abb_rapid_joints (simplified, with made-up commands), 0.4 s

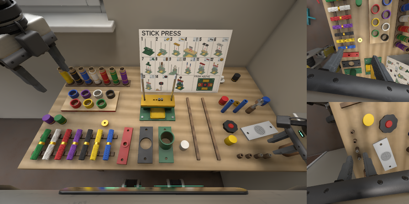R joints 78 107 -103 134 -104 70 -60, 226 -395 126, 0 2 -100, 100 -3 0, 25. L joints 88 65 -68 122 -80 108 -51, 350 261 310, 0 0 -100, 94 -34 0, 69. Torso joints 434. Base. Head 0 55. Camera 112 0 536, 57 0 -82, 0 -100 0
T_ROB_R: MoveAbsJ [77.8,107.2,-102.9,134.1,-104.2,69.5,-59.5], v10, fine, tool0;
T_ROB_R: g_MoveTo 25.5;
T_ROB_L: MoveAbsJ [87.7,65.1,-67.8,122.5,-79.7,107.6,-51.1], v10, fine, tool0;
T_ROB_L: g_MoveTo 69.4;
Set_torso [434.2];
Set_base [0.0,0.0,0.0];
Set_head [0.1,55.0];

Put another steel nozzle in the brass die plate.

T_ROB_R: MoveAbsJ [72.3,102.7,-111.0,127.9,-111.7,57.5,-58.9], v200, fine, tool0;
